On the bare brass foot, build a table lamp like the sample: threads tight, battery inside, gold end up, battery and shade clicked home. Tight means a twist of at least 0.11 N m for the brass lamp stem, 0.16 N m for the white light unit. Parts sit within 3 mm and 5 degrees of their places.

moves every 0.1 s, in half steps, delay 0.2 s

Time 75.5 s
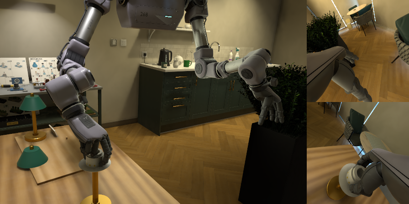C516 R461592407500600501582501443044t514517624i523576625m505576625r488541558l473538553e418535496 L616573460504598481414494450096t515512623i526395624m505394625r484394622l460398603e567536535

R502504500498600500500
R502504500498604500500i499490499r500501499l500501499
R502504500500602502500
R502504500500604502500
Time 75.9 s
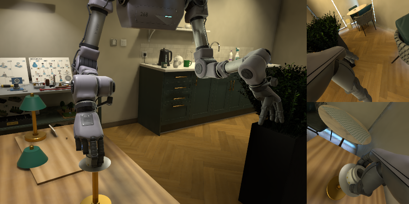C516 R461592407501600500530500405044t514517624i523575625m505576625r488542556l473539552e427540506 L616573460505598482414494450096t515512623i526395624m505394625r484394622l460398603e566536535

R500506500500606502500
R500504500500606502500
R500504500500606502500
R500506500501604504500
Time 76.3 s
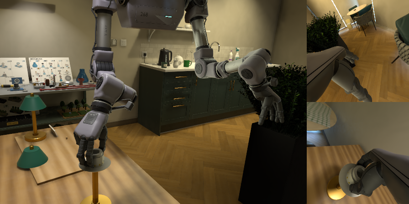C516 R461592407501600500446501416044t514516624i523575625m505575625r488543555l472540551e450543506 L616573460505598481414495449096t515512623i526395624m505394625r484394622l460398603e566536535

R500504500501604504500
R500504500502604502500
R500504498502604500500
R500502498502604502500t503519497i499492499m500492498
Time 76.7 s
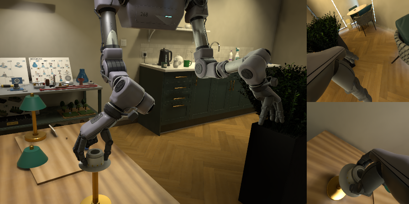C516 R461592407501600499405500468044t514516624i523575625m505575625r488543555l472540551e461540496 L616573460505598481414495450096t515512623i526395624m505394625r484394622l460398603e566536535

R500498500502586502500t502507499i500497499m500497499
R500498500502564502500t501500500i500501500m500499500
R500498500502536500500t501499500m500500499
R500498498502514500500t500499500i500501500m500501500
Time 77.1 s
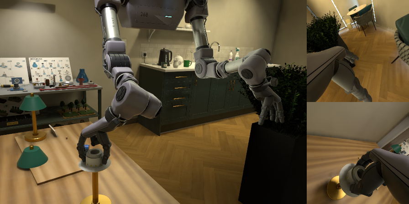C516 R461592407500600499406500535045t514516624i523576625m505576625r488543555l472540551e467532478 L616573460505598481414495450096t515512623i526395624m505394625r484394622l460398603e566536535

Rt500499500
Rt500498500i500503500m500502500
Rt500495500i500505500m500506500r500499503l500499502
R500500500500496500500t501496500r500498506l500499504
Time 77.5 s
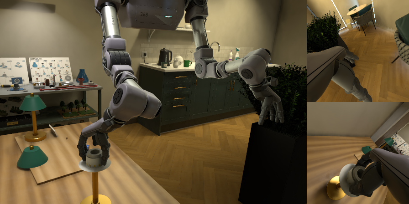C516 R461592407500600500411500545049t514514624i523578625m505578625r488543555l472540551e467529473 L616573460505598481414494450096t515512623i526395624m505394625r484394622l460398603e566536535

R500500500500478500500t501498500m500503500r500497507l500498506
R500500502500456500500r500499506
R500502502500430500500i500501500r500500504l500499504
R500502500500408500500r500500503l500500503
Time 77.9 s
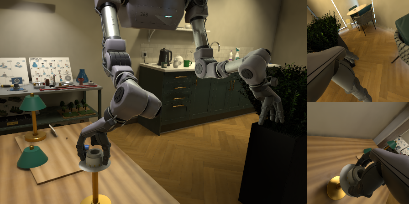C516 R461592406500600500404500529057t515510624i524582625m505583625r489540563l473538556e467532477 L616573460505598481414494450096t515512623i526395624m505394625r484394622l460398603e566536535

R502502500498400500500
R502500502498398500500
R500500502498398500500
R500500500498398498500
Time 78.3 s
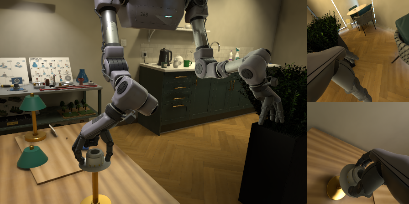C516 R461592407500600501409500459057t515510624i524583625m505583625r489540566l473538559e461540495 L616573460504598482414494450096t515512623i526395624m505394625r484394622l460398603e566536535

R500500500500398498500
R500500500500396498500
R500500500498400498500
R500498502498400498500
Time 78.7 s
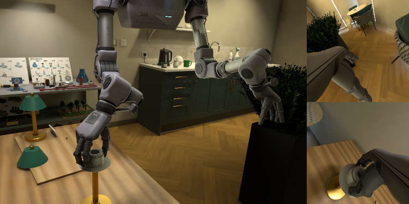C516 R462592407499600501454501411057t515510624i524583625m505583625r489540566l473538559e451543505 L616573461504598482414494450096t515512623i526395624m505394625r484394622l460398603e567536535

R500498502500398498500
R500498500500398498500
R500500498501400496500
R500500500501400496500
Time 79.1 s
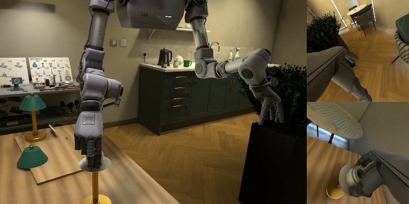C516 R462592407498600500526501404058t515510624i524583625m505583625r489540566l473538559e434542508 L616573461504598482414494450096t515512623i526395624m505394625r484394622l460398603e566536535

R500498500502402498500
R500498500502402498500
R500498498502402498500
R498498498502402498500
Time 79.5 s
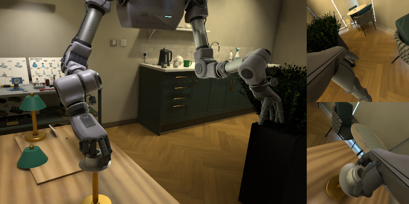C516 R462592407498600500585501447058t515510624i524583625m505583625r489540566l473538559e419536497 L616573461505598482414495450096t515512623i526395624m505394625r484394622l460398603e566536535

R500498500503398497500
R500496500504398499500t500502500i500498500m500499500
R502496500502400500500t500505500i500495500m500495500
R500498500502400500500t500505500
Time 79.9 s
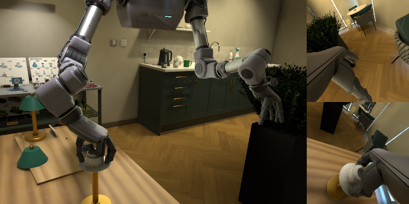C516 R461592407500600499596501528057t515511624i524583625m505583625r489540566l473538559e427530475 L616573460505598481414495449096t515512623i526395624m505394625r484394622l460398603e566536535

R500498500504416501500t500505500i500495500m500495500
R502496500504438501500t500504500i500495500m500495500
R502496502502466502500t500504500i500500501m500495500
R500498502500490502500t500502500i500499500m500499500
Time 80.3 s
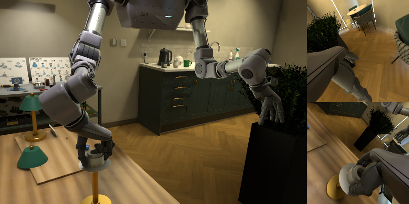C516 R461592407501600500562500579047t515515624i523578625m505577625r489540566l473538559e443524462 L616573460505598481414495449096t515512623i526395624m505394625r484394622l460398603e566536535

R498500500500520502500t501511499i500495499m500497499r500500499l500500499
R498504500502546502500t501519497i499491499m500493498r500500497l500500497
R498506502500572500500t502522495i499490498m500491497
R500506502500592500500t503523495i499488498m500489497r500500497
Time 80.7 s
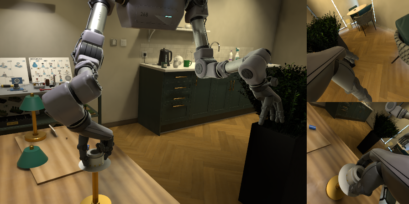C516 R461592407500600500566500575045t514516625i523577625m505576625r489540565l473538559e443524462 L616573460505598481414495450096t515512623i526395624m505394625r484394622l460398603e566536535

R501506504500602498500i499487498m500488497r500500497l500500498
R501504504500602498500l500500498
R501504504500604498500i499488498r500500497l500500498
R503504503500602498500r500501497l500501498
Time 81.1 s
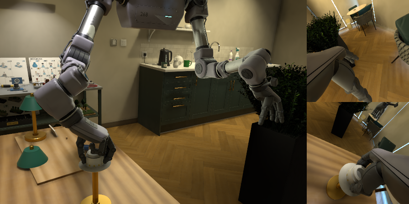C516 R461592407499600500598501517043t514517624i523576625m505576625r489540561l473538556e427530475 L616573460504598481414494450096t515512623i526395624m505394625r484394622l460398603e566536535

R502504502500602498500
R502504502500598498500r500501498l500501498
R502504502500598498500
R502504502498598500500
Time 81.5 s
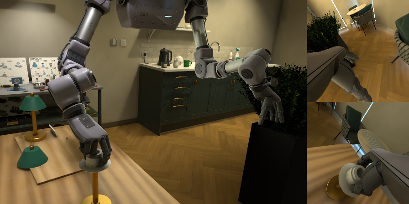C516 R461592407500600501578501438043t514517624i523576625m505575625r488541558l473539553e419536497 L616573460504598481414494450096t515512623i526395624m505394625r484394622l460398603e566536535

R502504502498598500500t504523495r500501499l500501499
R504504499498600500500
R504504499500604500500
R504504499500604502500
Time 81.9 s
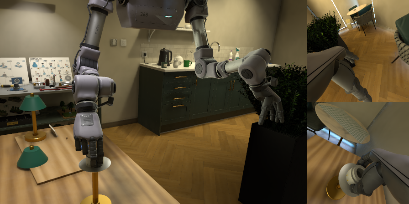C516 R461592407500600500527500404043t514517624i523576625m505575625r488542556l472539552e428541507 L616573460505598481414494450096t515512623i526395624m505394625r484394622l460398603e566536535

R502504500500602502500
R502504500498606502500
R502504498498604502500
R502504498500604502500
